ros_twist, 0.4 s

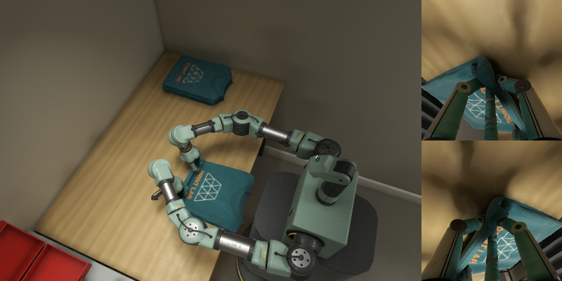R 562 -90 28, -30 1 -96, -96 0 30, 6, tips 0 -14 147, 6 6 148, -9 6 148. L 563 81 29, -29 0 -96, 96 0 -29, 5, tips 0 12 148, 4 -8 146, -6 -7 146. Base. Camera 213 492 1297, 23 -49 -84, -92 -39 -3

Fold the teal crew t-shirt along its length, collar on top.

right_twist: {linear: {x: 0.005, y: 0.000, z: -0.002}, angular: {x: 0.00, y: 0.04, z: 0.00}}
right_gripper: {position: 0.000}
right_thumb: {thumb_x: 0.000, thumb_y: 0.000, thumb_z: 0.000}
right_index: {index_x: 0.000, index_y: 0.000, index_z: 0.000}
right_middle: {middle_x: 0.000, middle_y: 0.000, middle_z: 0.000}
left_twist: {linear: {x: 0.002, y: -0.002, z: -0.004}, angular: {x: -0.01, y: 0.02, z: 0.00}}
left_gripper: {position: 0.000}
left_thumb: {thumb_x: 0.000, thumb_y: 0.000, thumb_z: 0.000}
left_index: {index_x: 0.000, index_y: 0.000, index_z: 0.000}
left_middle: {middle_x: 0.000, middle_y: 0.000, middle_z: 0.000}
cmd_vel: {linear: {x: 0.000, y: 0.000}, angular: {z: 0.000}}
